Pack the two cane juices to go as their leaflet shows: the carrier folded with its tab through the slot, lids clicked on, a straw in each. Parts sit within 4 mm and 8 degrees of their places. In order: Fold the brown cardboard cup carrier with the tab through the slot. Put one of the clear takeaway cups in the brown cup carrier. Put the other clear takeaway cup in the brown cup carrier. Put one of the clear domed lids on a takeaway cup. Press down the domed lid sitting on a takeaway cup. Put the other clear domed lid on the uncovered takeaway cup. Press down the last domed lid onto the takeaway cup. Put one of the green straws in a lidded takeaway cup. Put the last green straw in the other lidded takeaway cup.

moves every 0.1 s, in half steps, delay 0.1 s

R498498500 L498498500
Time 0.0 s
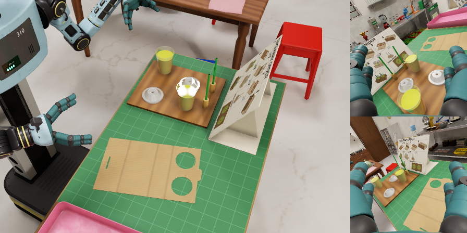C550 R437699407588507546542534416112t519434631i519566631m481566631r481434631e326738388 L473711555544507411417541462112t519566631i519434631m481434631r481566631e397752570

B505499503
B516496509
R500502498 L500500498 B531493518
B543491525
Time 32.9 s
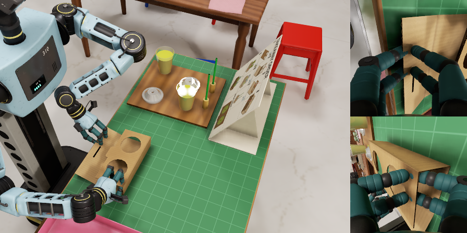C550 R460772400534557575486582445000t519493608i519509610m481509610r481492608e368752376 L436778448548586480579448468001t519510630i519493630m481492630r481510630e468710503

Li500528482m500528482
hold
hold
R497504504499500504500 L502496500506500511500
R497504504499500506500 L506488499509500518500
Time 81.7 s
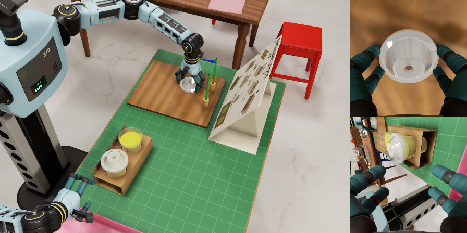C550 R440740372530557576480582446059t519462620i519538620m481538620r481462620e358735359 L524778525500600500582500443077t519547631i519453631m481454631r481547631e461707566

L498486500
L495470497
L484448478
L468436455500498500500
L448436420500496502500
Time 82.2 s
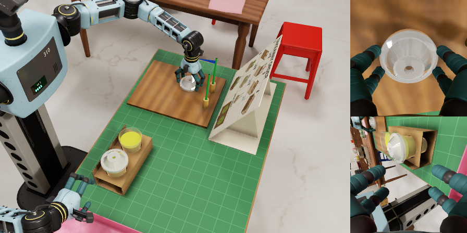C550 R441740372530557576480582446059t519462620i519538620m481538620r481462620e358735359 L524774524500600499582500443076t519547631i519454631m481454631r481546632e461706567

L429440394500494502500
L417448373500494502500
L409452364500492502500
L407454361500492502500e533484445
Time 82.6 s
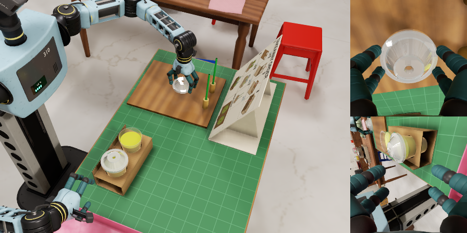C550 R440740372530557576480582446059t519462620i519538620m481538620r481462620e358735359 L514764509500600500584499446076t519546631i519454631m481454631r481546632e462704566

L406454359500492502500e538484430
L406454359500492502500
L406454359500492502500
L406454359500492502500
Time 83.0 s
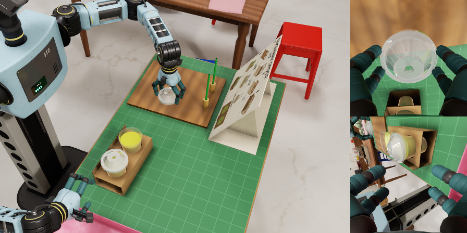C550 R440740372530557576480582446059t519462620i519538620m481538620r481462620e358735359 L502758489500600500586500449075t519546631i519454631m481454631r481546632e468702556

L405456361498492502500
L405458361498492500500
L405462361498492500500
L407470363
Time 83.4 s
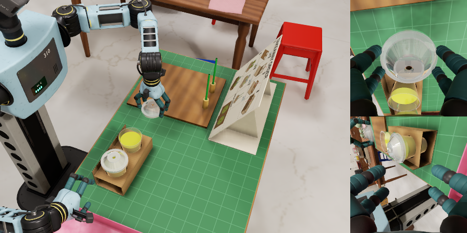C550 R440740372530557576480582446059t519462620i519538620m481538620r481462620e358735359 L485750462500600500589500454075t519546631i519455631m481455631r481546632e473699538

L412476370498494502500r500496500
L427482394498494502500
L448486424
L470492457
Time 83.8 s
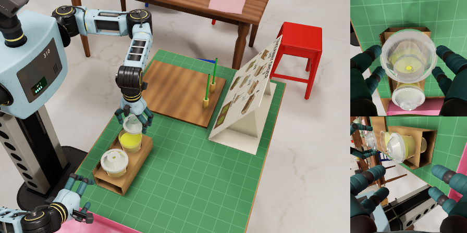C550 R440740372530557576480582446059t519462620i519538620m481538620r481462620e358735359 L470745441500600500590500457075t519546631i519455631m481455631r481546632e473697517

hold
hold
hold
hold
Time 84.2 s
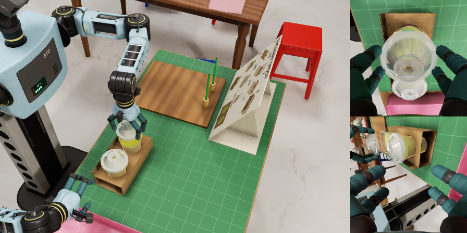C550 R440740372530557576480582446059t519462620i519538620m481538620r481462620e358735359 L467744435500600500591500458075t519546631i519455631m481455631r481546632e472696511

hold
hold
L499498504
L501498506
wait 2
